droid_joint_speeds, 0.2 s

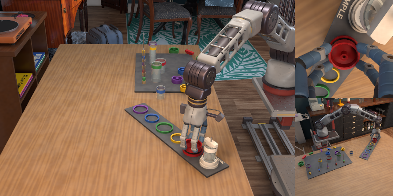R joints -49 53 58 0 69 -15, 780 554 41, 1 0 -100, 44 90 1, 42, tips 19 -29 146, 18 29 146, -18 30 146, -18 -28 146. Torso joints 344. Base. Camera 943 1577 772, -1 -88 -48, -100 0 1

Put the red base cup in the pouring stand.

[0.00, 0.02, 0.02, 0.02, -0.03, -0.01, 0.78, 0.000, 0.000, 0.000, 0.000, 0.000, 0.000, 0.000, 0.000, 0.000, 0.000, 0.000, 0.000, 0.000, 0.000, 0.000, 0.00]
